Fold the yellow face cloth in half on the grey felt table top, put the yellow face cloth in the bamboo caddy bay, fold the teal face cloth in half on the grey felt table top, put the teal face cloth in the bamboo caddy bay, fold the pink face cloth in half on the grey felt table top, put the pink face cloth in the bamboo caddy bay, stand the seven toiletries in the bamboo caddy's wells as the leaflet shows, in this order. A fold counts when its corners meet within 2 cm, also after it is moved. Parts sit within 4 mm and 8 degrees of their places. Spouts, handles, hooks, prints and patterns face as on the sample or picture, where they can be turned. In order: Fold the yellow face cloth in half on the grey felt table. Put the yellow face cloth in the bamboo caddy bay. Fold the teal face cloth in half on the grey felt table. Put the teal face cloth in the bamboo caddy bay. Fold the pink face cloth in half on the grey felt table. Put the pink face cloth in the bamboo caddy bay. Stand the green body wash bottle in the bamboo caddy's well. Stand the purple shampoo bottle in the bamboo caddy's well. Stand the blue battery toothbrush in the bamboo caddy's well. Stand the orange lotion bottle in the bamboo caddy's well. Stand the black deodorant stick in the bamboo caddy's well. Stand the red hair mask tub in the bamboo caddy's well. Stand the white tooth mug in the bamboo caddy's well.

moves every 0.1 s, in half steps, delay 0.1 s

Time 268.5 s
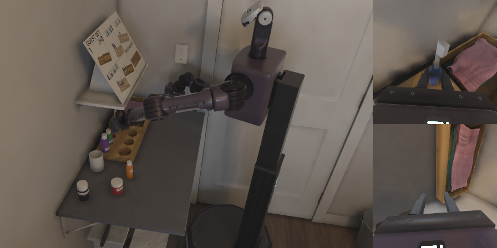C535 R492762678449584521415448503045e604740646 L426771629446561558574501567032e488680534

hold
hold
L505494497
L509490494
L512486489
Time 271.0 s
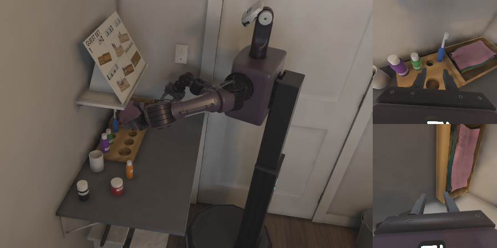C535 R492762678449584521415448503045e604740646 L450755602434562542554500584043e496670505

L542502438500470500506
L540504437500470500500
L538504435500470500503
L533506434498468500500
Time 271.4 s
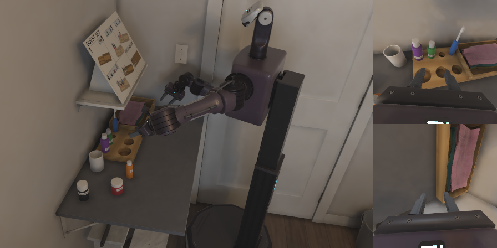C535 R492762678449584521415448503045e604740646 L459756588426562526533500594052e500672498

L529506433498468500500
L525506436500470500500
L521508434500468502500
L515514436500468502500
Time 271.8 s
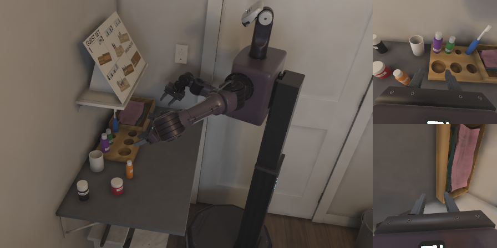C535 R492762678449584521415448503045e604740646 L464757574422562507509500600052e503674494

L513520436500470500503
L511526436500470500500
L509530437498470500500
L507528445498474500500
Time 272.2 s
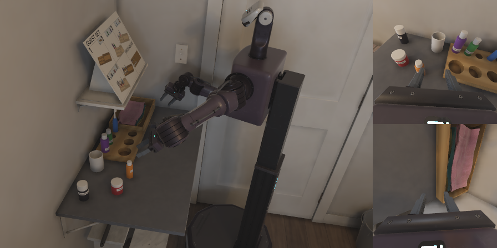C535 R492762678449584521415448503045e604740646 L465763560422562489486500599052e507679491

L505524456500480500500
L504518469500486500500
L502512479500490500500
L502506489
